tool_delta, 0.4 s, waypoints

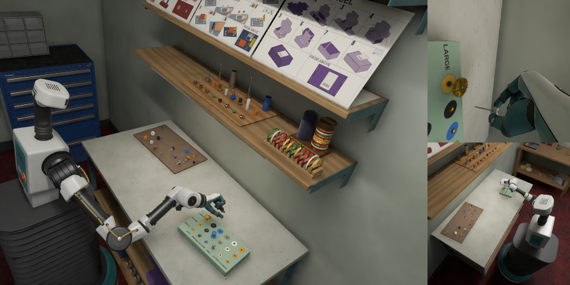R 180 1089 1008, 74 64 -23, 31 -1 95, 3, tips 15 34 124, 16 60 125, 7 44 70, -10 40 62, -22 39 56. Base. Camera 1189, 7 57 82, 99 -13 0

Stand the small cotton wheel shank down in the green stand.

R500500501500500500497t500505499i500496499m500500500r500500500l500500500 B497472407
